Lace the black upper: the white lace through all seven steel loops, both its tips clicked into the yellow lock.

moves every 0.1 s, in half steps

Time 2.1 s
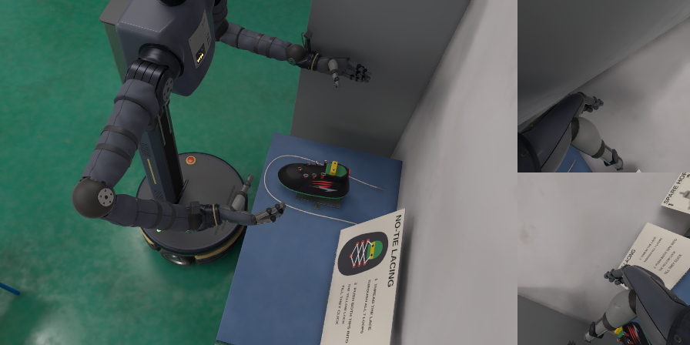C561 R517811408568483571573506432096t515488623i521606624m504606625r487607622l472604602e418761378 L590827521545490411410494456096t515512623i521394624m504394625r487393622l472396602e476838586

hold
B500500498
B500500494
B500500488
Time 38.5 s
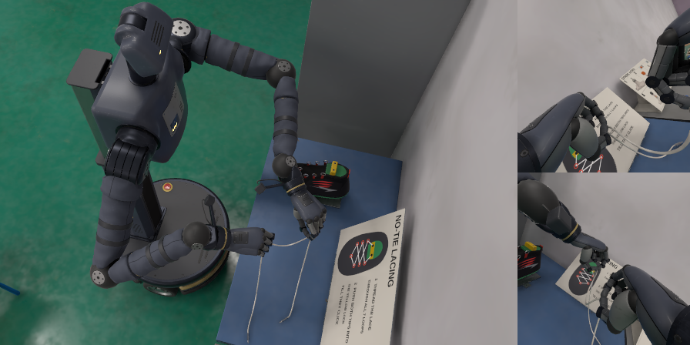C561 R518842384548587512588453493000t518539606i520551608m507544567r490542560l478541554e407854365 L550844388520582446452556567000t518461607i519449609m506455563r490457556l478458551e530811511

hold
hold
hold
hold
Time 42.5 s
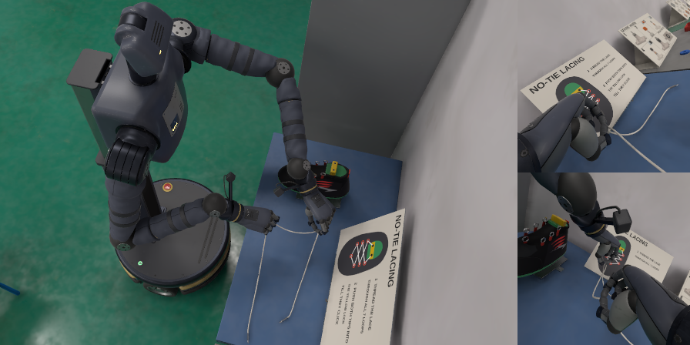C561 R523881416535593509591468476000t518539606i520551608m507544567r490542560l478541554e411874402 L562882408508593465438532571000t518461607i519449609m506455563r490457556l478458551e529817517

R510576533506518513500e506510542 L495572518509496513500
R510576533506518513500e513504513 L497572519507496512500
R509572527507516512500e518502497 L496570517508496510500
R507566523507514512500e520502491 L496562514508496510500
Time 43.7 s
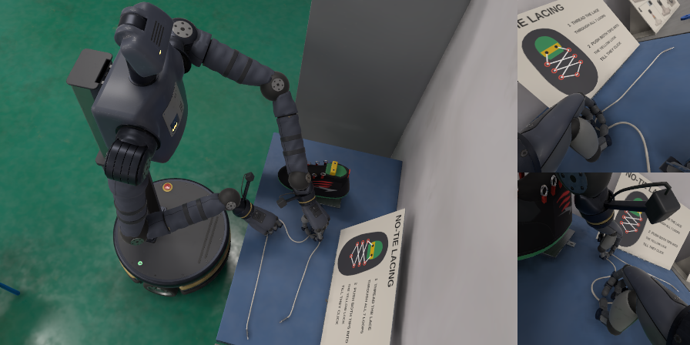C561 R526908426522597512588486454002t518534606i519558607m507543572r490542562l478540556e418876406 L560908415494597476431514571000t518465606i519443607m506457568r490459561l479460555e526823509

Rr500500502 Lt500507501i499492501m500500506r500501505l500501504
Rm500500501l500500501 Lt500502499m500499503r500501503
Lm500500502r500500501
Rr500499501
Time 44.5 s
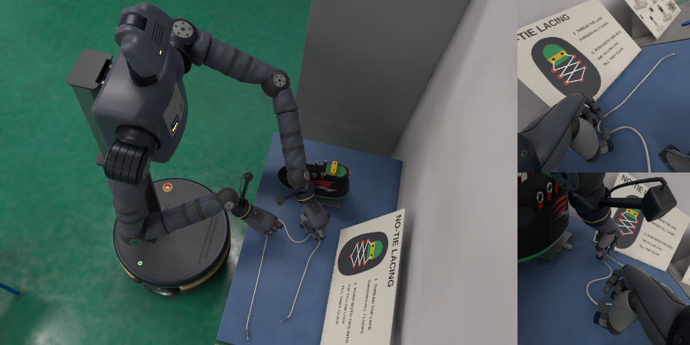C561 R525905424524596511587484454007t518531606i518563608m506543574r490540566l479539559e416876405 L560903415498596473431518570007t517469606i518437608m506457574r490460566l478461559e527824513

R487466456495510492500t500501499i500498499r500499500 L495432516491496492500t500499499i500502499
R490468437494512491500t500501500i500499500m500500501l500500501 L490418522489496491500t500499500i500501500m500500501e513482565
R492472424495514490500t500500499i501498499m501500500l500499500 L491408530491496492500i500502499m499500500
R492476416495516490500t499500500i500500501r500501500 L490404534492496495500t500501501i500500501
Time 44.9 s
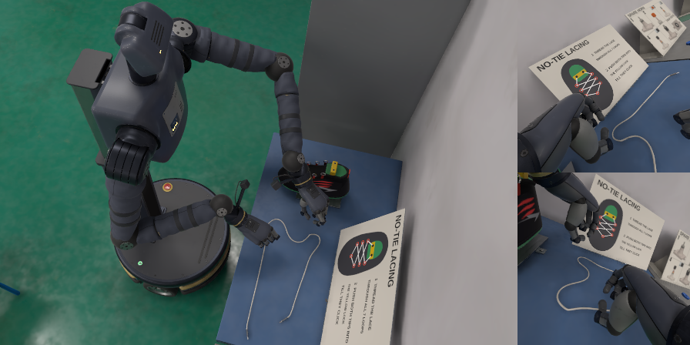C561 R523898409531595505581476446005t518532606i518561607m507543574r490540566l479539559e411874401 L559884420505594466430528566005t517468606i518439607m506456574r490460566l478461559e529820527

R494474413495516490500e480488468 L489404536492496495500t500500501
R494474413494516491500t500500501m499500500e482488465 L489406536490494494500i500499500
R495478414494516491500l500501500 L489414536490494494500m501500500
R499482412495516492500i500500499 L490424541492496495500
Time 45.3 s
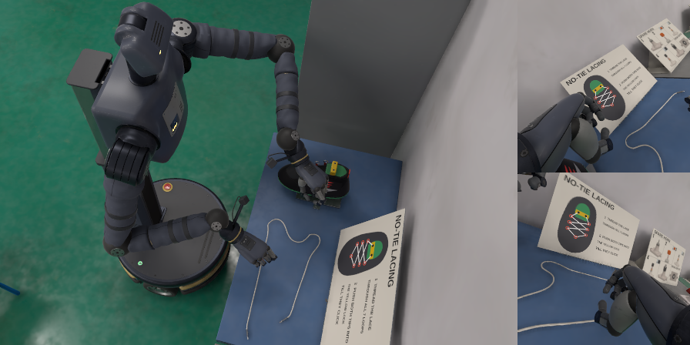C561 R522893390538593497572468438005t518532607i518562608m506543574r490541566l478539559e407872395 L557864428511591459429536560006t517468607i518438607m506456574r490460566l478461559e530814541

R504490408496516495500 L490448553496496495500e494474558
R512498406496518495500 L491470563498494496500e488482564
R519504403498520496500 L491488570497494498500e480496568
R522506402497518498500 L493496574497494498500
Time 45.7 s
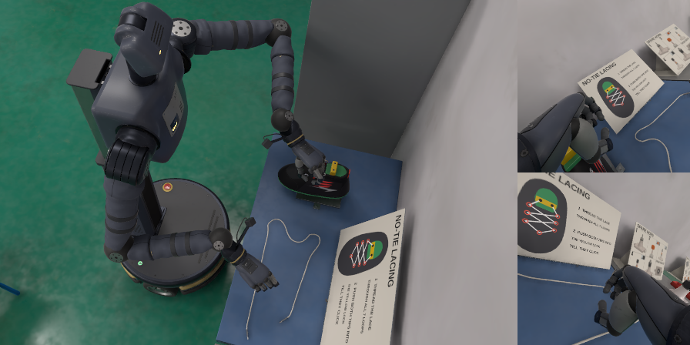C561 R525892369540591490562465430005t518532607i518561607m506543574r490541566l478539559e409870390 L555858442516589457427540556006t517468607i518438607m507456574r490460566l478461559e528811555

R521506400497518498500 L492498576498494499500
R520506401498518499500e534494477 L490498575498494499500
R519508408498518499500e536494478 L490500575499494497500
R518508416498516499500e535496482 L491506577499494497500
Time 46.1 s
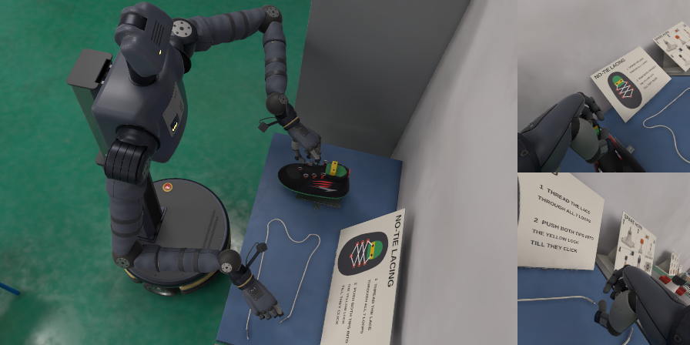C561 R528894347538591483552464423005t518532607i518561607m506543574r490541566l478539559e416869384 L554857459520588457425542552006t517468607i518438607m507456574r490460566l478461559e521812570

R514512440500512500500e528498489 L493518581500492500500
R508514465500508500500e518498495 L493530586499490502500
R502516485502504501500 L491538585499490502500
R499518497 L493540578502492501500
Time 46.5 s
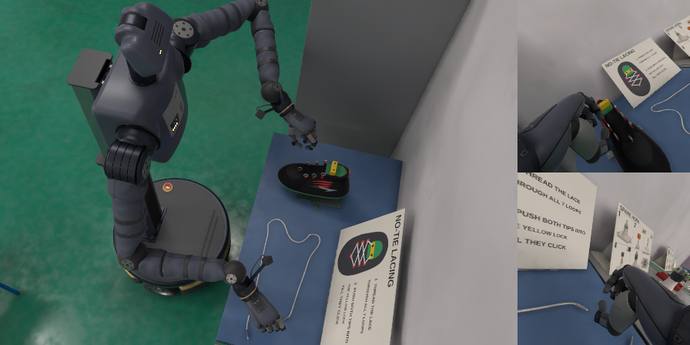C561 R530897340537591483548465420005t518532607i518561607m506543574r490541566l478539559e420868382 L553864478522588459422542546006t517468607i518438607m507456574r490460566l478461559e510813585

R500514500502500501500 L496532559502494501500
R500510500 L496522536501496503500
L499510516
L501504506500498500500
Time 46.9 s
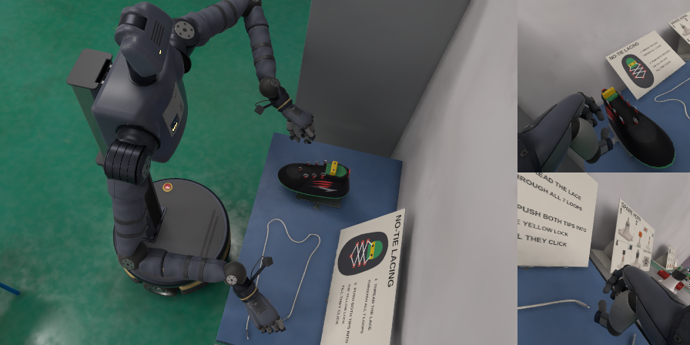C561 R530899340537591483549466420005t518532607i518561607m506543574r490541566l478539559e420869383 L552868485522589460420541545006t517468607i518438607m507456574r490460566l478461559e503813591

L500500500
hold
hold
hold
R504510500507500504500
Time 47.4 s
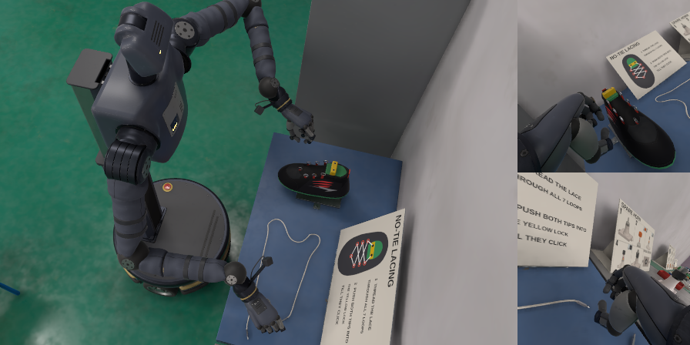C561 R530899340537591483549466420005t518532607i518561607m506543574r490541566l478539559e420869383 L552868485523589460420541544006t517468607i518438607m507456574r490460566l478461559e503814591

R511520502514498511500
R517528504519498515500
R517534506522498514500
R514532504520498513500
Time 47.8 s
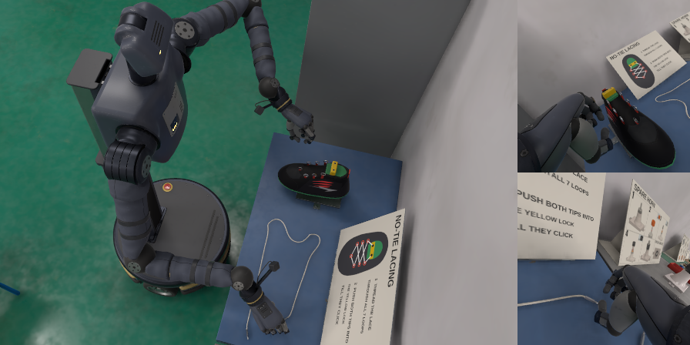C561 R533905342529596496552481417005t518532607i518561607m506543574r490541566l478539559e426867380 L552868485523589460420541544006t517468607i518438607m507456574r490460566l478461559e503814591

R506526502515498510500
R502520501
R500514500503500502500
R500508500
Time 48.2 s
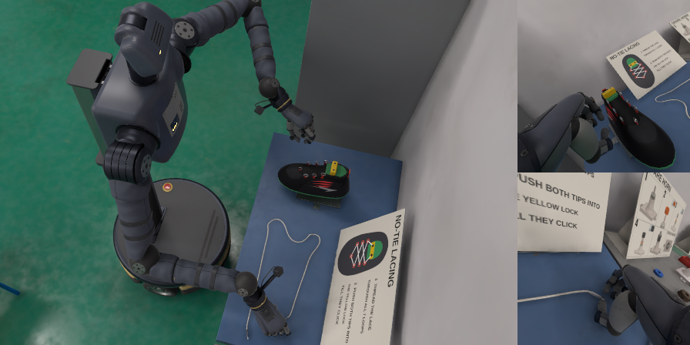C561 R534910342524597504553490416005t518532607i518561607m506543574r490541566l478539559e429867379 L552868485523589460420541544006t517468607i518438607m507456574r490460566l478461559e503814590

R500508500
hold
hold
Rt499503501i500496501
Rt499504501
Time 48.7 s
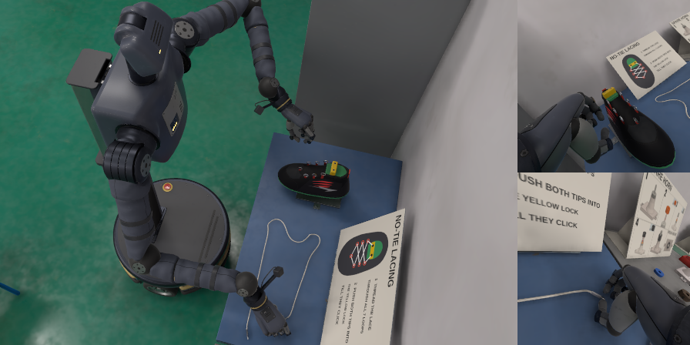C561 R534910342524597504553490416004t518533606i518561608m506543574r490541566l478539559e430867379 L552868485523589460420541544006t517468607i518438607m507456574r490460566l478461559e503814590

Rt500504500i501495500
Ri501494499
Ri501494500
Rt500501501i500495500
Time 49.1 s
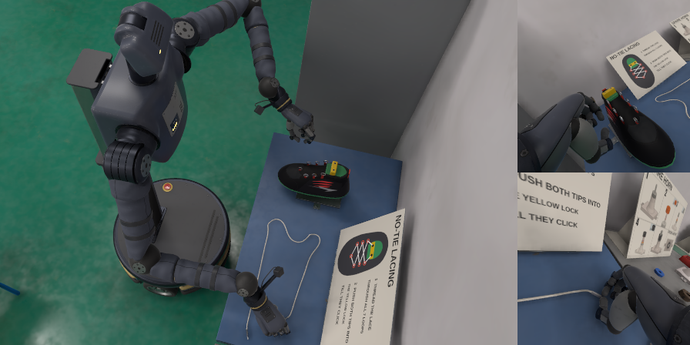C561 R534911342524597504553490416000t518537605i519554608m506543574r490541566l478539559e430867379 L552868485523589460420541544006t517468607i518438607m507456574r490460566l478461559e503814590

Rt500498500i500499499
Rt500501500i500497498m500500499r500500498l501500499
Rt500502499i501496497m501500497r500500497l501500497
Rt500503499
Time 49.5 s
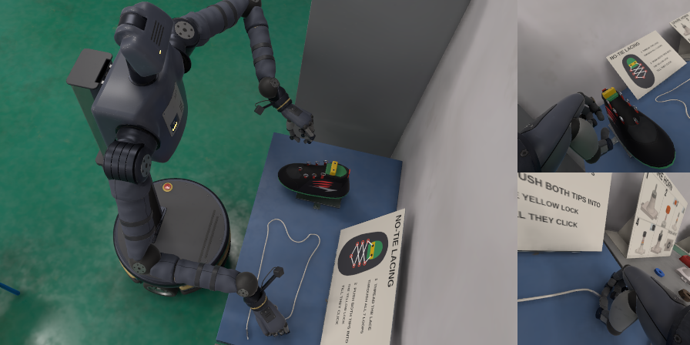C561 R534911342524597504553490416000t518537605i519552607m506543573r490541564l479539558e430867379 L552868485523589460420541544006t517468607i518438607m507456574r490460566l478461559e503814591

Rt500504499i501496498m500500497r500500497
Ri501495498m500500497r500500497l500500498
Rm500500497l500500498
Rt500504499m500500497r500500497l501501498
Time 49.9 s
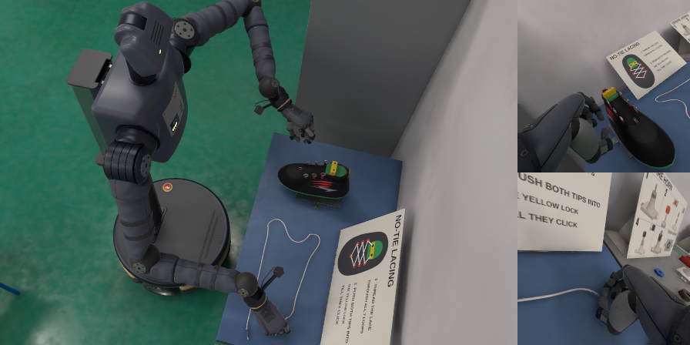C561 R534911342524597504553490416000t518537605i520552608m507543569r490540561l479539555e430867379 L552868485523589460420541544006t517468607i518438607m507456574r490460566l478461559e503814591

Rt501505498i501494496m500500497l501501498
R500500500t501507497i501492495m500500497r500501497l500501498
R500496500m500500497l500500498
R501486503498496499500i501493495m500501498r499501498l500501498 L500500500
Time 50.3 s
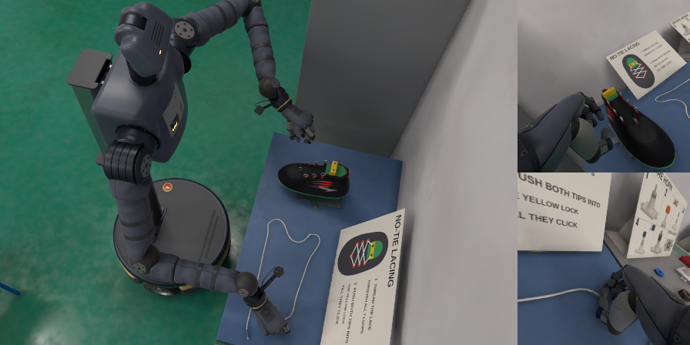C561 R534910342524597504553490416000t518538605i519552608m507543565r490541558l479541553e430867379 L552868485523589460420541544006t517468607i518438607m507456574r490460566l478461559e503814591

R500476507498492499500t500504499i501495497m500501498r499501498
R501468517498486496500t500503499i501496497m500501499l500501499
R501464524498480496500m500501500r500501500
R502462530496474495500l500500501
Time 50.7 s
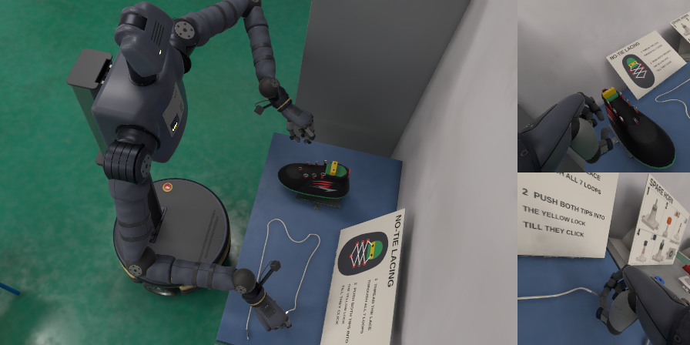C561 R534904346525597504561487422000t518537606i519552608m507544563r490542556l478542551e427865376 L552868485523589460420541544006t517468607i518438607m507456574r490460566l478461559e503814591

R504462535494468494500
R502462537494466494500
R501462539494466494500
R503462540496466495500t501504498
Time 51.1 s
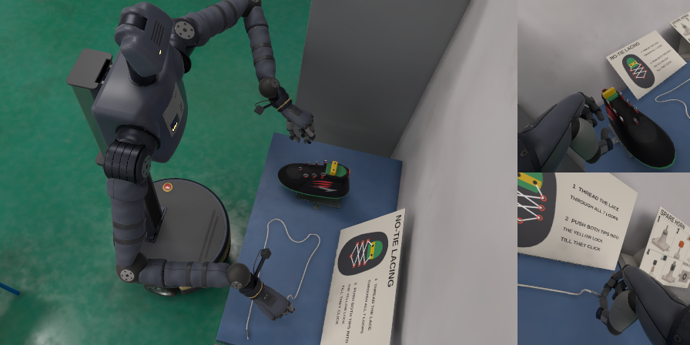C561 R535897353528596506576482437000t518537606i519552608m507545564r490542557l478542552e422861370 L552868485523589460420541544006t517468607i518438607m507456574r490460566l478461559e503814591

R504462538496466495500e486466458
R502462537494466494500t501505498e489462458
R501462539494466494500t501506497i501495497r500501499l500500499
R503466544497470493500t501507497i501494497m500500499
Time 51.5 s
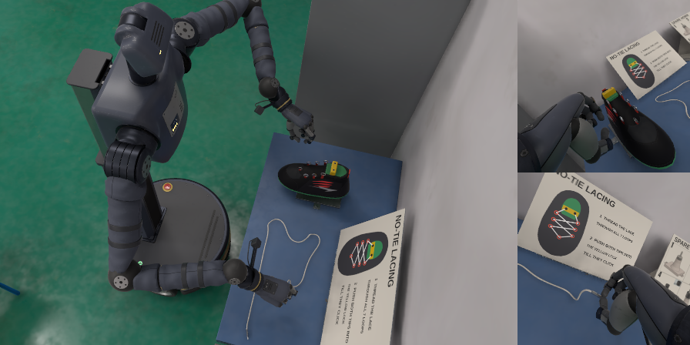C561 R536887362530595509590476463000t518537606i519552608m507545564r490543557l478542552e419853362 L552868485523589460420541544006t517468607i518438607m507456574r490460566l478461559e503814591

R504468553495474492500t501507496i501493496 L498502499502500501500
R504472564495482490500t501505497i501496497
R505476574496488488500t501503498i501496497 L497502498502498501500
R505482586499494487500m500500501 L495504497501498503500
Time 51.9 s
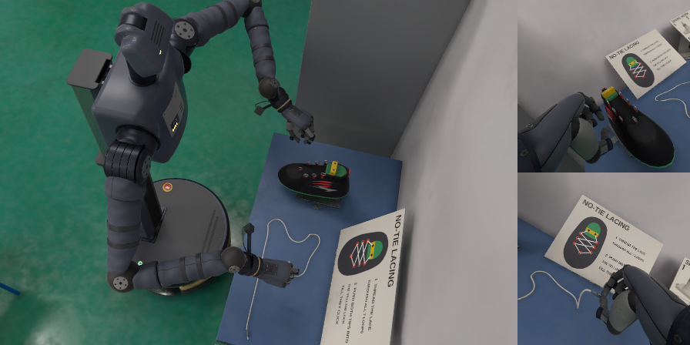C561 R537881376535593510592468477000t518538606i519552608m507545563r490543556l478542551e419854363 L552869484523589461419540544006t517468607i518438607m507456574r490460566l478461559e504814590

R506484591497498486500r500499501l501500501 L495506497501498503500
R506486594497500486500i500496498 L495506497502498504500
R506486594497500486500 L495506497
R506486594498500485500 L495506497502498501500e509496494
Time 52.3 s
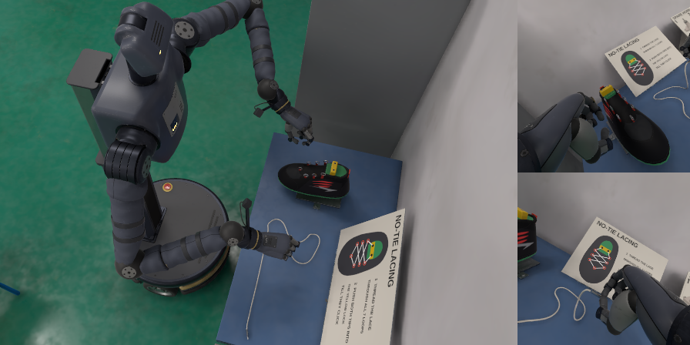C561 R539877396544589508588458479000t518538606i519552608m507545564r490542557l479541552e421865377 L551870484521590462418537543006t517468607i518438607m507456574r490460566l478461559e505814589

R506486594498500485500 L495506497502498504500e509496494
R505486593497500486500 L495504497502498504500e506500494
R505488593497500486500 L493504496t500500499
R504490588497500486500 L492504495502496501500t500497498i500502499
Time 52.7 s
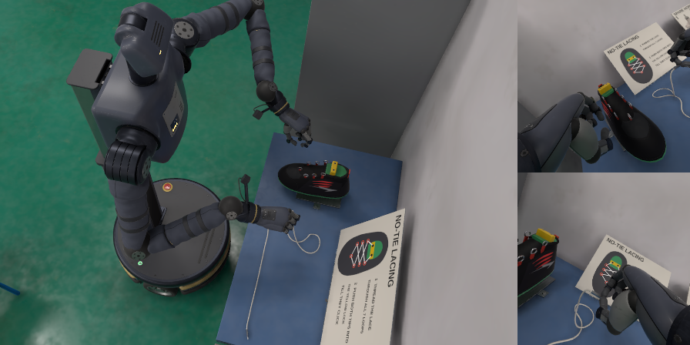C561 R541874417554584507583448480000t518538606i519552608m507545564r490542557l479541552e422874395 L549871483520591463417535543006t517468607i518438607m507456574r490460566l478461559e506814588

R499494580498500489500e495516571 L492502495502494501500t500500499i499500500
R495498571496500491500e498508541 L490502494501492503500t500497499i500503499r500500499
R494502565498500492500e503504518 L488500492500492500500t501495498i501505498m500500497r500500497l501500498
R494504562500498493500e507502507 L487500491500490500500t501492497i501507497
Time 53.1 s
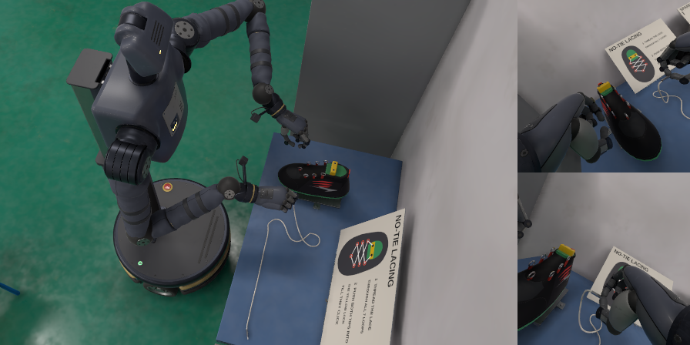C561 R541873433560580504579442481000t518538606i519552608m507545564r490542557l479541552e422876406 L547872482521591465414534538001t518465605i518441606m507456573r490460565l479461559e507816586

R492504561500498493500e510500504 L488500492500490500500t500502501i500499501m500500501r500500501l500500501
R491504558499500494500e513500501 L488500492500490500500
R491504558499500494500e519500500 L485500493500490500500t499506503
R492506561500500493500e523500498 L487500494500490500500
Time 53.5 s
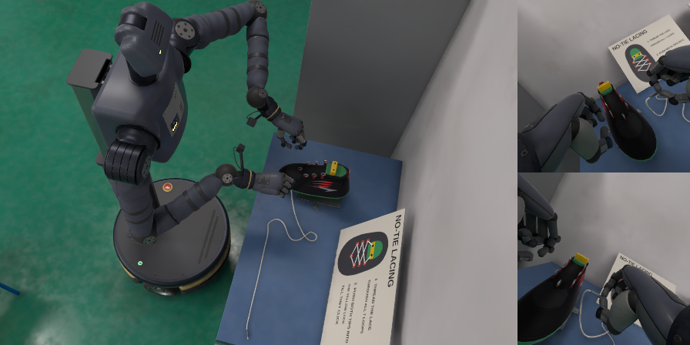C561 R540874446564577504576438482000t518538606i519552608m507545564r490542557l479541552e425876406 L545872480523591467411534531003t518466606i518440607m507456574r490460565l478461560e509819584

R491506558500500493500e525500502 L488500492500490500500
R491504551499500494500t500504498e516502512 L488500492500492500500
R494502543498498496500t500505498i501495497r500501499 L490500494500492500500
R497502531499498497500t500504498i501497498 L493500496
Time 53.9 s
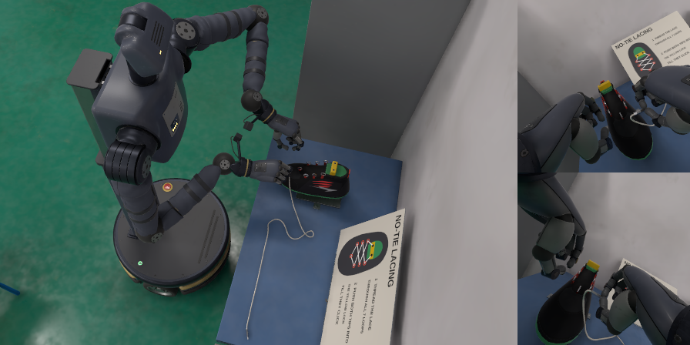C561 R538875458567574503573434483000t518538606i519552608m507545564r490542557l479541552e429877409 L542872479526591468409534525004t517467606i518440607m507456574r490460566l478461560e510822581

R497502519 L497500498500498500500
L498500499
R499500502r500499500
hold
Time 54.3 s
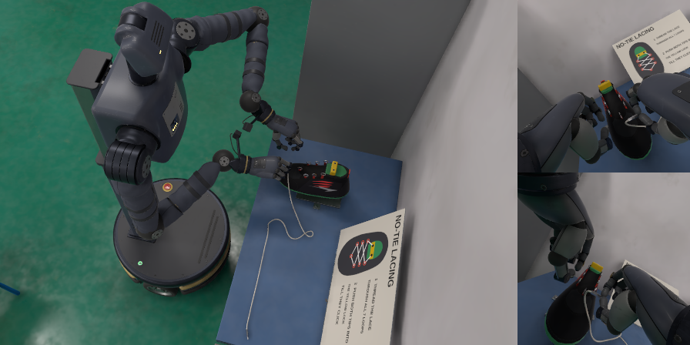C561 R538875460568573504573434483000t518538606i519552608m507545564r490543557l479541552e428877411 L542872479526591468409534524004t517467606i518440607m507456574r490460566l478461560e510822580

hold
R500500500
R500500500498502499500 L497500493
L494502484503500499500
R500500500500500500500 L491504473
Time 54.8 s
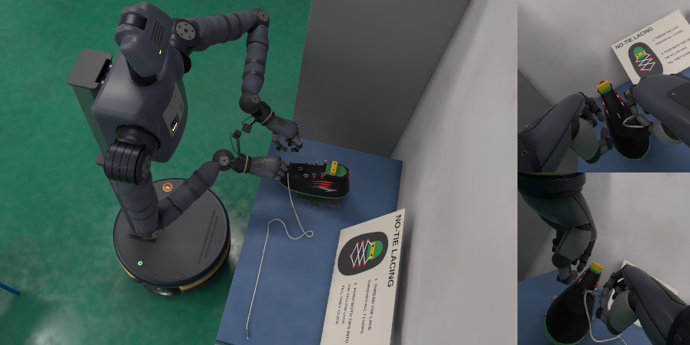C561 R538875461568573502572433483000t518538606i519552608m507545564r490542557l479541552e428877411 L541872477526591469409534525004t517467606i518440607m507456574r490460566l478461560e511823578

L490506463
L490506460
L490508463e520516458
L492510471501500498500
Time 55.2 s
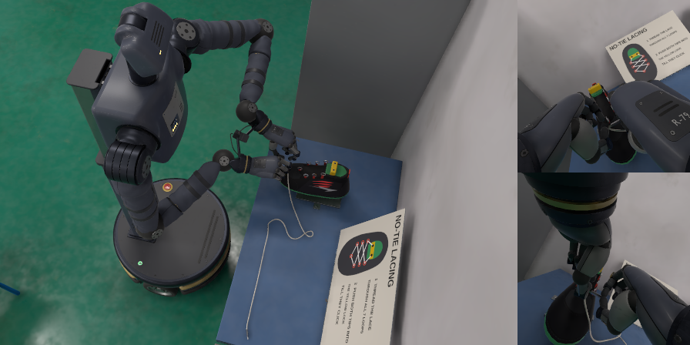C561 R538875460568573503573433483000t518538606i519552608m507545564r490542557l479541552e428877411 L539873469526592469409534525004t517467606i518440607m507456574r490460566l478461560e515828570

L497510482
L502512489
L503510492
L500506496
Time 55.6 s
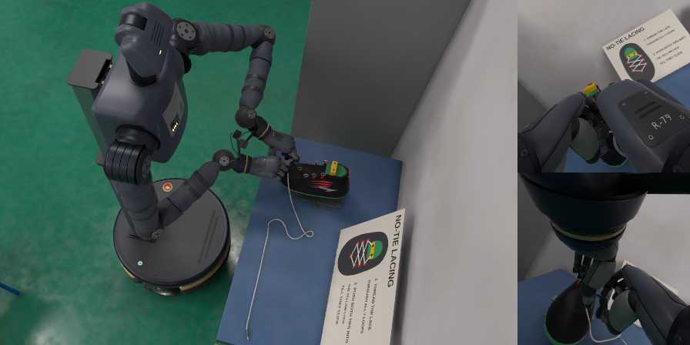C561 R538875460568573503573433483000t518538606i519552608m507545564r490542557l479541552e428877411 L539876466527592470410534525004t517467606i518440607m507456574r490460566l478461560e516830567

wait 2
L500500500
hold
Lt500495500i500504501
hold
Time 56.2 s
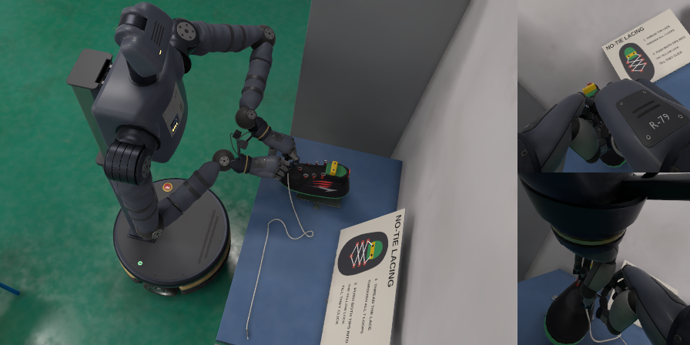C561 R538875460568573503573433483000t518538606i519552608m507545564r490542557l479541552e428877411 L539876466527592470410535525001t517465606i518441608m507456574r490460566l478461560e516830566

Li500505500
Li501506500
Lt500503500
Lt500502499i500501499
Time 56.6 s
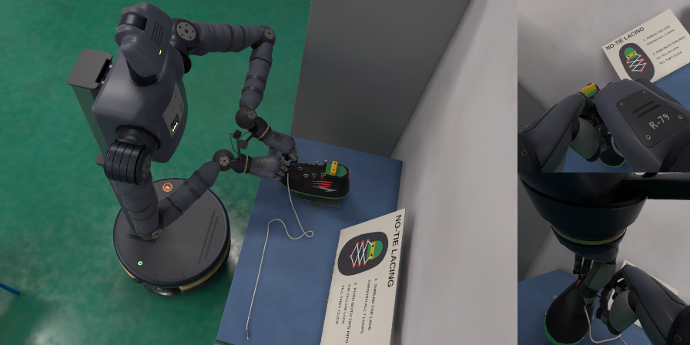C561 R538875460568573503573433483000t518538606i519552608m507545564r490542557l479541552e428877411 L539876466527592470410535525000t517463607i519446609m507456574r490460566l478461560e516830566

Lt500499498i500502497m500500498r500500498l501499498
Lm500500497r500500497l501500497
Lt501495498i501504498m500500497l501500497
Lm500500497r500500497l500500497
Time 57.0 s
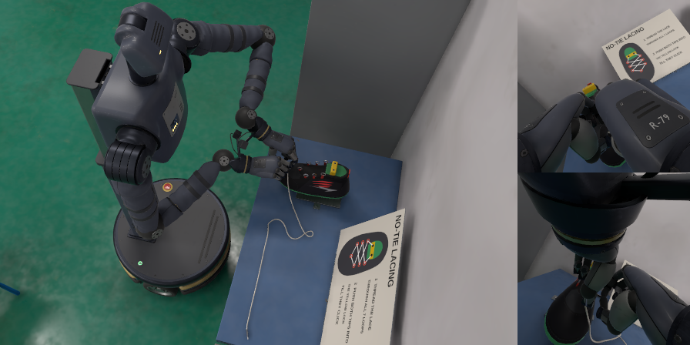C561 R538875460568573503573433483000t517538606i519552608m507545564r490542557l479541552e428877411 L539876466527592470410535525000t517464606i519447607m507456571r490460563l479461557e516830566

Lt501495498i501505498m500500497r500500497
Lm500500497l500500498
Lm500500497r500500497l501499498
Lt501494498m500500497l501499498
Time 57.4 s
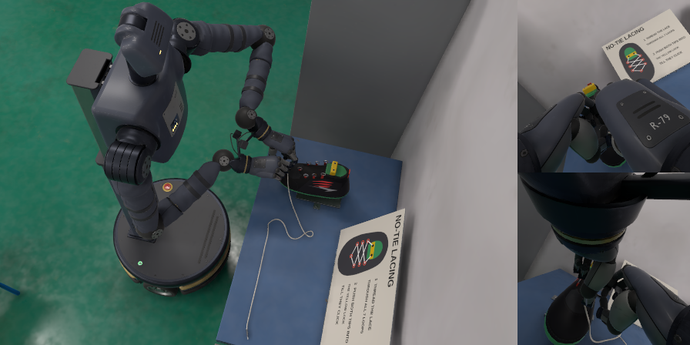C561 R538875460568573503573433483000t517538606i519552608m507545564r490542557l479541552e428877411 L539876466527592470410535525000t518464606i519447607m507456567r490460559l479460554e516830566

Lm500500497r500499497l500499498
hold
Lm500500497l500499498
Rt502503499m500500501 Lm500499498r499499499
Lt500497498i500503498m500500499
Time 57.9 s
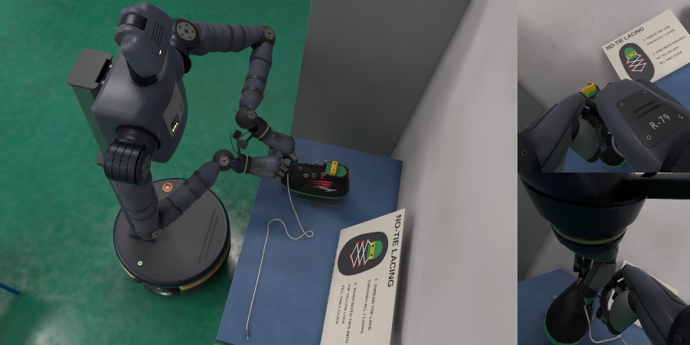C561 R538875460568573503573433483000t518538606i519552608m507545564r490542557l479541552e428877411 L539876466527592470410535525000t518463607i519447608m507456564r490459557l479459552e516830566

Lt500499500i500501500m500500502r500500501l500501501
Lt500501500i500499500
Lt500503500i500497500
Lt500505501i500495500
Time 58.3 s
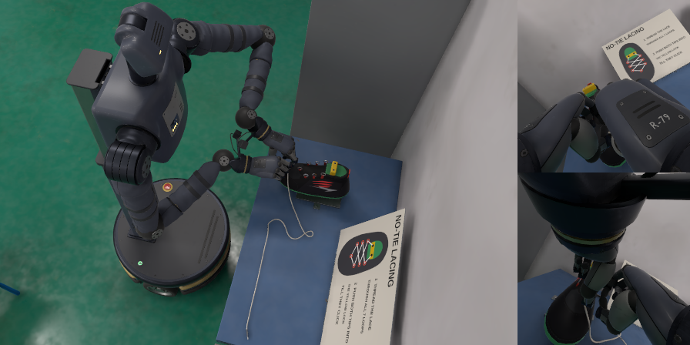C561 R538875460568573503573433483000t519538606i519552608m507545565r490542557l479541552e428877411 L539876466527592470410535525000t517464607i519446608m507456565r490459558l478460552e516830566

Lt500504500i499495500
Lt500501500i499495500m500501504r500500502l500501503
Lm500500506l500501504
Rt500504498i500496498 L500500500501500506500m499500506r500501506l500501503
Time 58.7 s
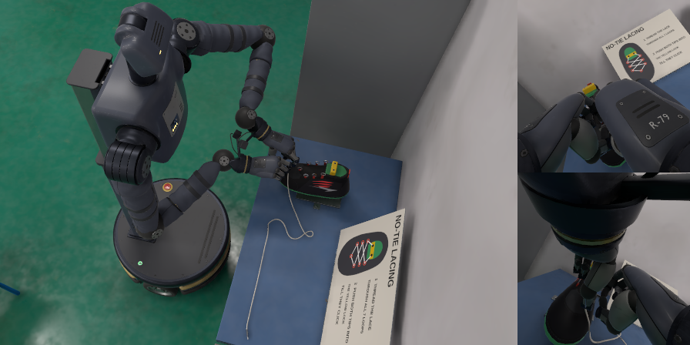C561 R538875460568573503572433483000t519538606i520552608m507545565r490542557l479541552e428877411 L539876466527592470410535525004t517467607i518440608m507457569r490459560l478461555e516830566

L501500498503498514500m499500505
L501500498504498519500m500500502r500500504l501500502
L501502498505500522500m500500502r500500502
L502500501504500519500r500500502
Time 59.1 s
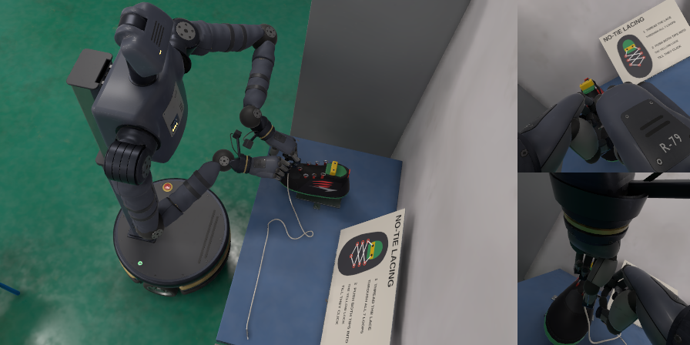C561 R538875460568573503572433483000t519538606i519552608m507545565r490542557l479541552e428877411 L539877466515595473406522525004t517467607i518439608m506457573r490460565l479461557e518828566

Ll500500502
hold
L500500500
Lt500495500i500505500
